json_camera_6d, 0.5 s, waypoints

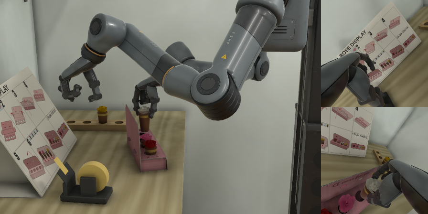R -49 16 1552, -9 97 22, -71 -22 66, 18, tips 16 22 123, 25 68 125, 6 44 64, -13 42 56. L -216 -13 1323, 9 96 28, 97 -2 -25, 28, tips 18 -16 108, 27 -77 109, 6 -44 75, -13 -40 67. Base. Camera 618, -1 -95 -30
{"right": {"position": [-0.049, 0.016, 1.552], "rotation": [-0.694, 0.098, -0.714, -0.714, -0.220, 0.664], "gripper": 0.018, "thumb": [0.016, 0.022, 0.123], "index": [0.025, 0.068, 0.125], "middle": [0.006, 0.044, 0.064], "ring": [-0.013, 0.042, 0.056]}, "left": {"position": [-0.216, -0.013, 1.323], "rotation": [0.236, -0.292, 0.927, 0.968, -0.016, -0.251], "gripper": 0.028, "thumb": [0.018, -0.016, 0.108], "index": [0.027, -0.077, 0.109], "middle": [0.006, -0.044, 0.075], "ring": [-0.013, -0.040, 0.067]}, "base": [0.000, 0.000, 0.000]}

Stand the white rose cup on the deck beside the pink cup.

{"right": {"position": [-0.051, 0.059, 1.565], "rotation": [-0.694, 0.095, -0.714, -0.714, -0.221, 0.664], "gripper": 0.003, "thumb": [0.020, 0.033, 0.121], "index": [0.024, 0.057, 0.122], "middle": [0.006, 0.045, 0.063], "ring": [-0.013, 0.043, 0.056]}, "left": {"position": [-0.216, -0.013, 1.323], "rotation": [0.236, -0.292, 0.927, 0.968, -0.016, -0.251], "gripper": 0.028, "thumb": [0.018, -0.016, 0.108], "index": [0.027, -0.077, 0.108], "middle": [0.006, -0.044, 0.075], "ring": [-0.013, -0.040, 0.067]}, "base": [0.000, 0.000, 0.000]}
